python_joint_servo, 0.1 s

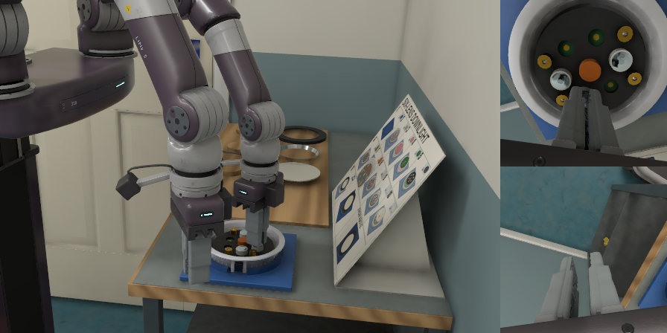R joints 18 38 34 77 0 31 -55, 474 -321 138, 1 0 -100, -60 80 0, 17. L joints -30 66 18 60 0 36 11, 492 -59 59, 0 0 -100, 33 95 0, 7. Torso joints 809. Base. Camera 718 -951 553, -25 90 -36, 96 28 4
right.servo_j([0.310, 0.663, 0.587, 1.342, 0.006, 0.543, -0.962])
right.gripper.move(0.017)
left.servo_j([-0.520, 1.145, 0.312, 1.054, 0.003, 0.621, 0.186])
left.gripper.move(0.007)
torso.move(0.809)
base.move(0.000, 0.000, 0.000)

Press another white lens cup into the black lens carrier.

left.servo_j([-0.520, 1.155, 0.311, 1.047, 0.003, 0.620, 0.186])
left.gripper.move(0.008)
